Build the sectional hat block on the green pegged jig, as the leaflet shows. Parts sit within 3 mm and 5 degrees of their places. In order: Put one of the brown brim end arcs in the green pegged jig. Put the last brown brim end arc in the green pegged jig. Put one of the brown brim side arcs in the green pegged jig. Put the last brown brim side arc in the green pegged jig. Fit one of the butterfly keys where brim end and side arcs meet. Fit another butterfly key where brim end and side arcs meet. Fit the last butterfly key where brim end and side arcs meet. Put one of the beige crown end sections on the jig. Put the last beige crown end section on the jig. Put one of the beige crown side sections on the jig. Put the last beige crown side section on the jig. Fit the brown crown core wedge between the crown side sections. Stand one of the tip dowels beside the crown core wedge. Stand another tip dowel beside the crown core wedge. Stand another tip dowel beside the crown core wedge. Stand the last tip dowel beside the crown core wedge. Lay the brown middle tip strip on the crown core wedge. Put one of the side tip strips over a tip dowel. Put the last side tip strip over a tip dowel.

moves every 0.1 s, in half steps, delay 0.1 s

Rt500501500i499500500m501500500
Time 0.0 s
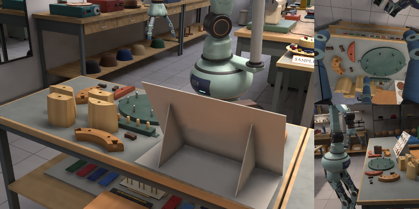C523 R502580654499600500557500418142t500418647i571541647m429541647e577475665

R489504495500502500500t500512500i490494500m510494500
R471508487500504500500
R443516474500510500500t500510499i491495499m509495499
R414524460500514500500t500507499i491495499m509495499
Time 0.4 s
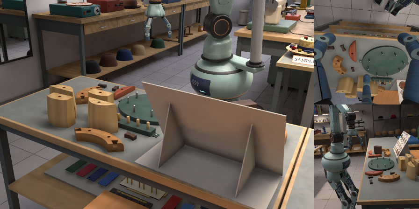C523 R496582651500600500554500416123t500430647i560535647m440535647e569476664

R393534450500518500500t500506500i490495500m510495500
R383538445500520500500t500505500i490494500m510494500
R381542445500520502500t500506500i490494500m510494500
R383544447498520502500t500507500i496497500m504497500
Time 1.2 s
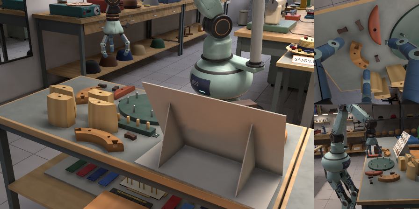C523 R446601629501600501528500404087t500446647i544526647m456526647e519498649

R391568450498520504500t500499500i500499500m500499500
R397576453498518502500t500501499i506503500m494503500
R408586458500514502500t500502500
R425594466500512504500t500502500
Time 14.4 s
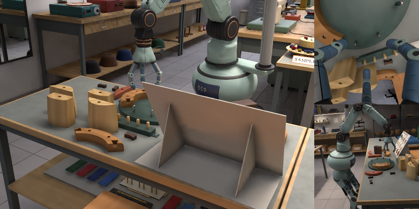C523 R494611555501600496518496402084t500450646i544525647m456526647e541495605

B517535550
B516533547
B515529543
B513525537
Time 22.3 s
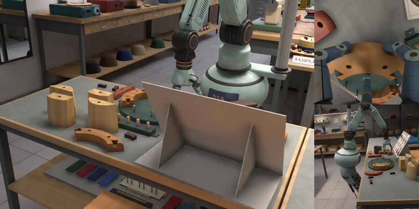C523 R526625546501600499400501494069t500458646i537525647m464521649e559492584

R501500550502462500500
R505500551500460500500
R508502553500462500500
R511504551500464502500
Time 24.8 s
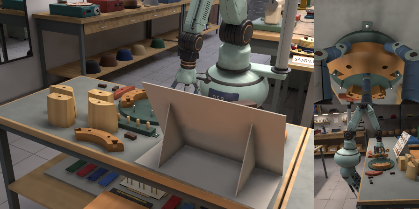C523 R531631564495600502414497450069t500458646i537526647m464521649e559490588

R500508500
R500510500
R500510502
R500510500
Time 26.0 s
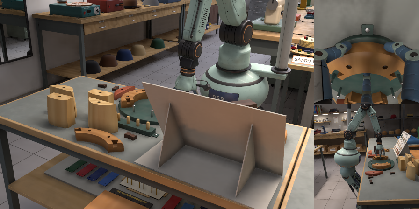C523 R531638564495600502414497450069t500458646i537526647m464521649e555494583

hold
hold
R500502500t500499500i501497500m514491497
Ri500499500m505497499
Ri501501500m499501500
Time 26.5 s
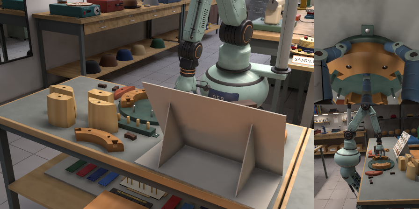C523 R531638564495600502414497450070t500457647i538524647m464521649e555494583

Rt500498500i501503500m497502500
Rt500496500i503504500m495503500
Rt500490500i509505500m488506498
Rt500494500i507502500m492504498
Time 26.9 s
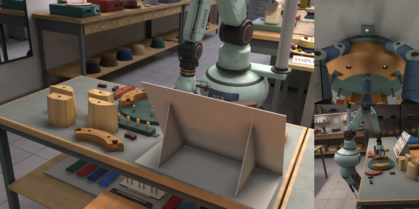C523 R531638564495600502414497450078t500454647i540527647m460524649e555494583

Ri503498500m496502498
Rm501499499
hold
R500496500
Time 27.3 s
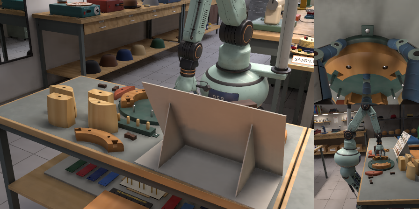C523 R531638564495600502414497450088t500449647i545527647m455526647e555494583

R500482500
R500466502
R500452502
R500446500
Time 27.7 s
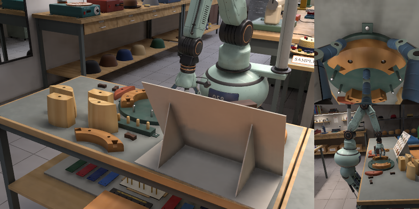C523 R530632564495600502414497450087t500449647i545526647m455526647e559490587

R500464500
hold
hold
hold
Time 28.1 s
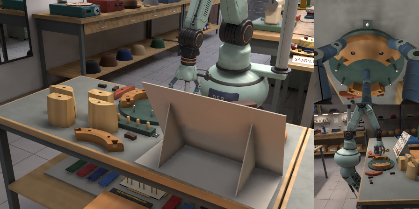C523 R530627564495600502414497450087t500449647i545526647m455526647e562488590

R504500478t500504500i496498500m504498500
R509498453500502500500t500509499i489493498m511494498
R517498419500506498500t500503500i497498500m503498500
R526498392498508498500t500513498i485491497m515491497
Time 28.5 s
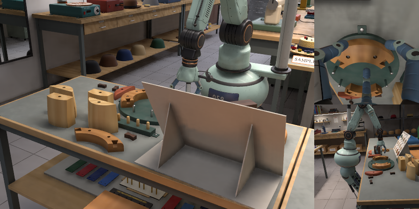C523 R532627557495600502413497451074t500454646i539523646m461522646e562488588

R541498378498508498500t500498500i503502500m497502500
R554496371498510498500
R567496379498512498500t500493501
R581498388498512498500i504502501
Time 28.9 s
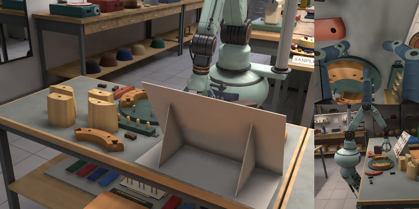C523 R543626528497600503409498458076t500454646i540523646m460523646e567495574

R595500400496512498500
R608500413496512498500
R620500433496512498500
R628502450496512498500
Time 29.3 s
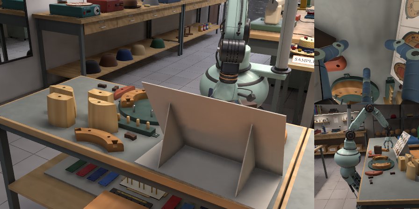C523 R566626508498600502406498467079t500453646i541524647m459524646e576500565

R636504469498510498500
R637506483498510498500
R633508494498510496500
R624512503498508496500
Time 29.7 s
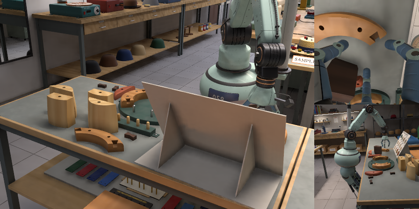C523 R595627503499600501403499474079t500453646i541524647m459524646e590501561

R592514508498506498500
R555516508498504498500
R526510505
R506504501
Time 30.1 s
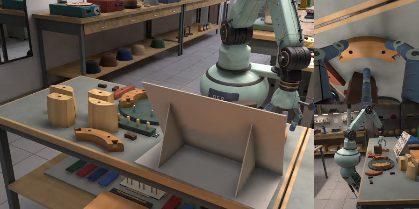C523 R609630504500600500403500478079t500453646i541524647m459524646e596503560

hold
hold
R496514498
R492530497
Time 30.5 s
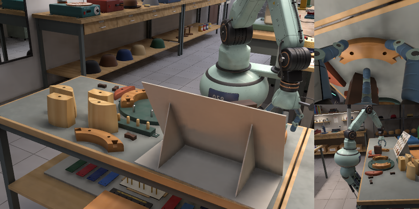C523 R608631504500600500403500477079t500453646i541524647m459524646e596503559

R494544497
R496552498
R498544500
R500528500
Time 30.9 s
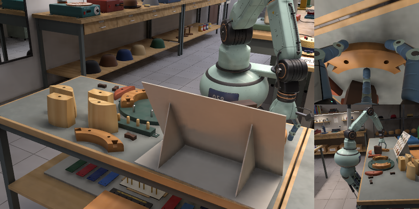C523 R608641504500600500403500477079t500453646i541524647m459524646e596509554

R500514500
hold
R500500502
hold
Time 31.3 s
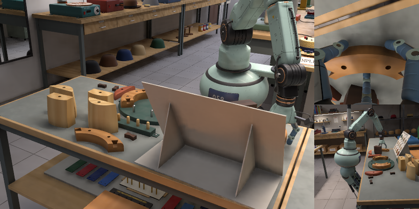C523 R608643504500600500403500477079t500453646i541524647m459524646e596510553

Rt500510500i491495500m508495500
Rm514492501
Rm514492501
Rm511493500
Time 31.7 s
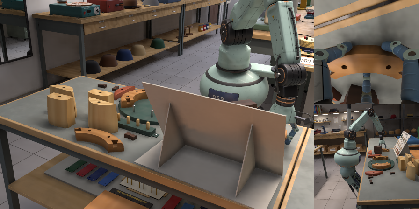C523 R608643504500600500403500477061t500461647i534520647m467519648e596510553

Rt500502500i497499499m515491498
Rt500504500i495498499m515491497
Rt500506500i493499499
Rt500508499i491500498
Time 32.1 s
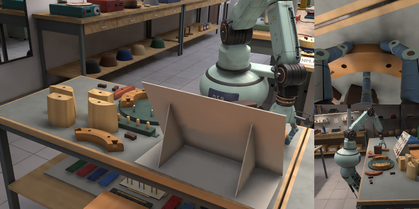C523 R608643504500600500403500477060t500461647i535518647m469518649e596510553

Rt500510498i489501498
Rt500510497i487502497
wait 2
R500488500
R500472500
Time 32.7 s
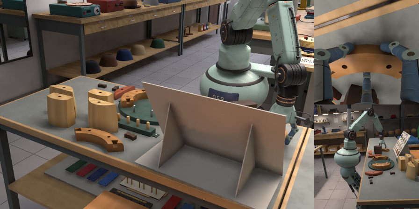C523 R608643504500600500403500477059t500463646i533520646m468519649e597510553

R498450500
R494430503500498500500
R481412508500492500500
R468402515500486500500
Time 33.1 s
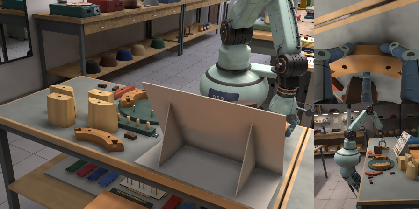C523 R607630504500600500403500476058t500464646i532521646m467519649e594501562

R453404525502480500500
R440414532502476500500
R432426537502470500500
R425440542502466500500
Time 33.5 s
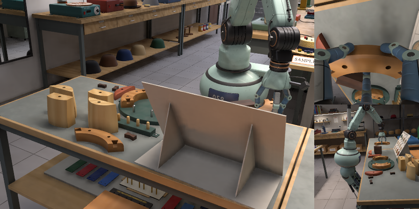C523 R596611510500600499408500461058t500464646i531521646m467519649e588490576

R420454548502464500500
R422466550500464500500
R422474554500462500500
R424480554502462502500
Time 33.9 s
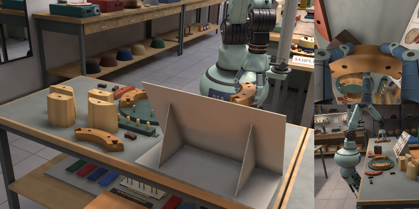C523 R579602521501600499422500438058t500464646i531521646m467519649e583483589

R424486556502462502500
R425492560502462502500
R427496562502464502500
R429500563502462500500
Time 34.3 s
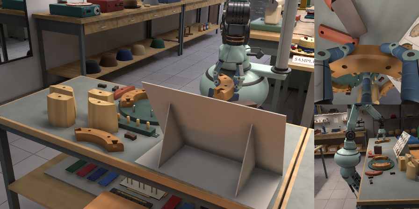C523 R563599534501600500443500418058t500464646i531521646m467519649e580480598

R433506565500462500500
R434508567500462502500
R436510570502462502500
R436514570502464502500
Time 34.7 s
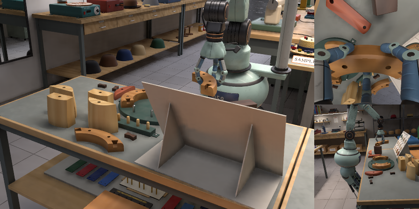C523 R549600548501600499468500405058t500464646i531521646m467519649e578479604

R438518572502464502500
R442522574500462502500
R445524577500462502500
R447526577502464502500
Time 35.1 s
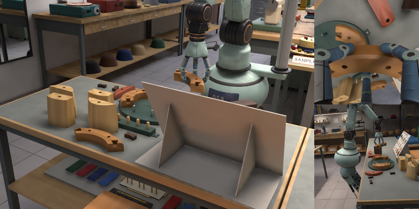C523 R538604562501600499492499400058t500464646i531521646m467519649e577478606

R449530579502464502500
R449534581502462502500
R451538581502464502500
R455546584502464500500
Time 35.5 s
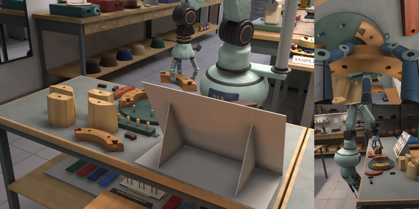C523 R526611581500600499523499403058t500464646i531521646m467519649e569480607

R459554580502466502500
R464558575502468502500
R474554554502478502500
R487546531500488502500
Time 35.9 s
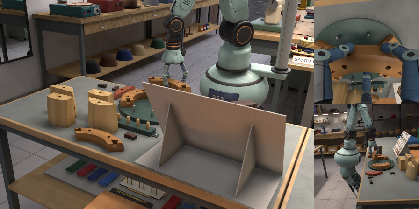C523 R518623597501600500546500411058t500464646i531521646m467519649e556484606

R495528513
hold
hold
hold
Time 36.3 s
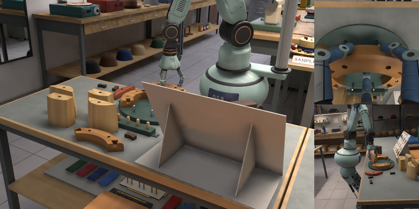C523 R517628600500600500549500413058t500464646i531521646m467519649e552486605

R500492514498500504500
R499486526495498506500
R499494532493498505500
R499508530491498505500
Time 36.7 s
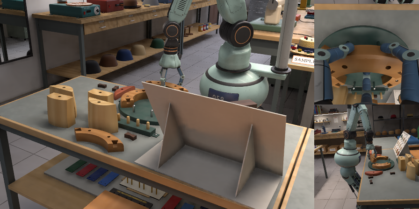C523 R516626603497600498550499413058t500464646i531521646m467519649e554485609

R498510518
R499504506500500502500
hold
hold
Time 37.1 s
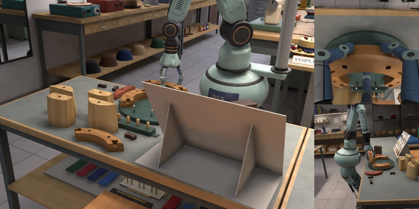C523 R516628606495600495550498413058t500464646i531521646m467519649e552485610

hold
R500502502
R500508500
R502510500
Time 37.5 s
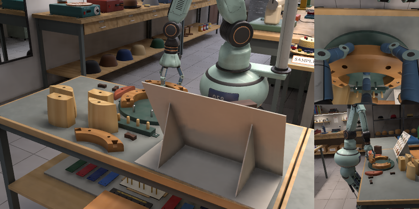C523 R516628607495600495550498413058t500464646i531521646m467519649e551486609

R500508500
R500506500
R500506500
R500506500
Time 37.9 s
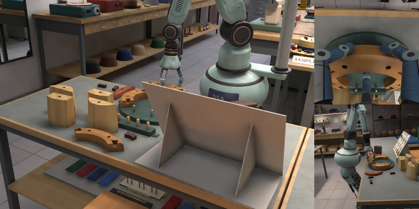C523 R516630607495600495550498413058t500464646i531521646m467519649e550487609

R500508500
R500510500
R500510500
R500508500
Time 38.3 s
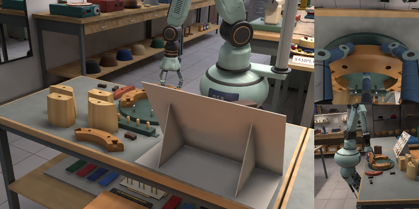C523 R516632607495600495550498413058t500464646i531521646m467519649e547488608

R500508500
R500510500
R500510500
R500510498
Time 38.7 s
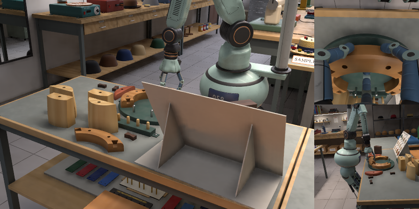C523 R516634607495600496550499413058t500464646i531521646m467519649e545490608

R500510498
R500510500
R500510500
R498510500
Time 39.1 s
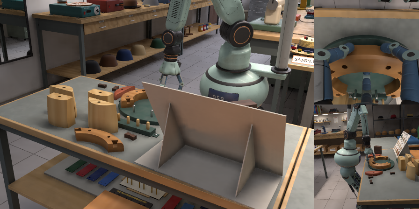C523 R516637606495600496550499413058t500464646i531521646m467519649e543491607

R498508500
R500504500498500502500
hold
R500502498500500500500
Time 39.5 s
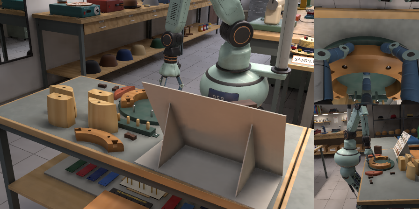C523 R516638607495600495550498413058t500465646i531521646m467519649e541492607

hold
hold
R500500500
hold
hold
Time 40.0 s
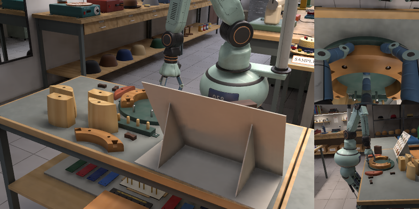C523 R516638607495600495550498413058t500465646i531520646m466519649e541492607

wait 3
R500500498t500499500i501499500m509495498
Rt500499500i500499500m501499500
Rt500498500i501501500m498501500
Rt500497500i502503500m496503500
R498500500t500492500i508506500m490507498
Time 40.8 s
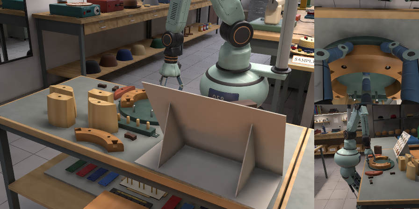C523 R517638606495600495550498413062t500462646i533520646m464520650e541492607

Rt500489500i511506500
Rt500492501i509504501m496503498
Rt500498501i502500501m501500499
Rt500501500m503498499
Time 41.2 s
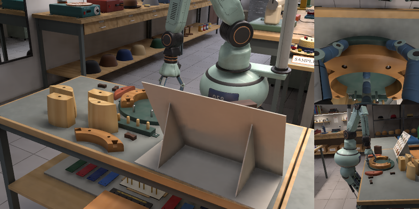C523 R516638606495600495550498413079t500453647i541525647m458524647e541492607

Ri498498500
R500492500
R500476500
R502460500
R502448502
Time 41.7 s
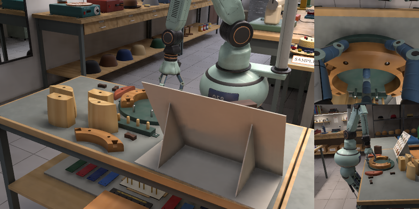C523 R516633606495600495550498413077t500453646i541524647m459523647e546489608

R500450502502500498500
R500474502
hold
hold
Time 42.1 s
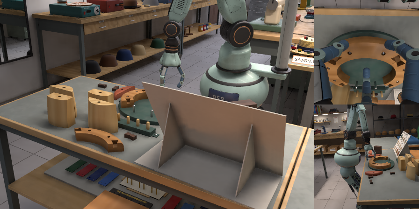C523 R516627606495600496550499413077t500453646i541524647m459523647e553485610

hold
R493488487
R483472468500502500500
R469462436500506498500
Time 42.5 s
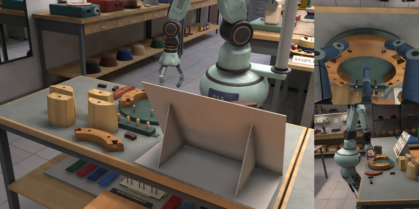C523 R515625604495600495550498413077t500453646i541524647m459523647e554485609

R456456409502508498500
R443456391502510498500
R440460385500510498500
R438466383500510498500
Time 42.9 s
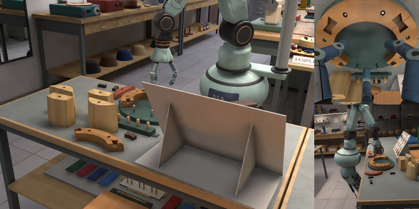C523 R505616584496600497544499410077t500453646i541524647m460523647e557484605

R439470379500510498500
R437474376500512498500
R437480378500510498500
R439486379498510500500
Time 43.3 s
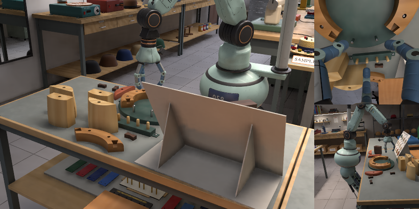C523 R491609558498600499537500407077t500453646i541524647m460523647e550491595

R439492379498510500500
R437500376498510498500
R437512378500510498500
R437528380500510500500
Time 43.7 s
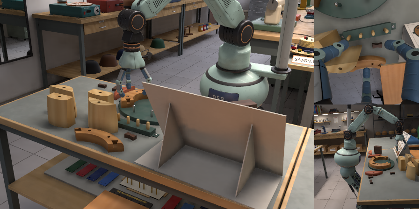C523 R477608532499600500530500405077t500453646i541524647m460523647e540505581

R440546385498510500500
R452572406498508500500
R465590432498506500500
R478580463
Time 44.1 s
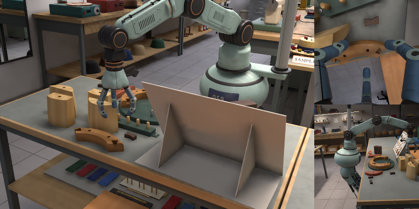C523 R464622508501600501523501403077t500453646i541524647m460523647e527541564

R490560485
R496530496
hold
hold
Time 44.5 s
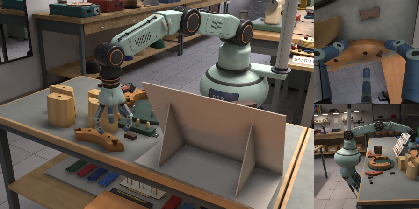C523 R463630506500600500523500403077t500453646i541524647m460523647e525548563

hold
R494514497
R490528495500502500500
R490544497
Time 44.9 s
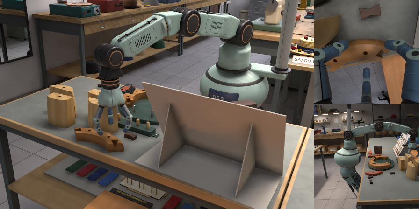C523 R462633505500600500522500402077t500453646i541524647m460523647e524552562

R496552498
R500544500
R500530500
R498514500
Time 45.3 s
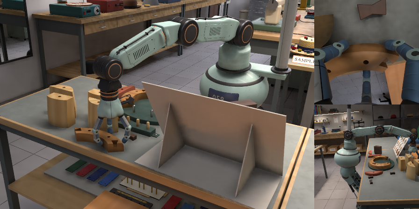C523 R462642505501600500522500402077t500453646i541524647m460523647e524559562

hold
hold
hold
Rt500507500i493496500m515491500
hold
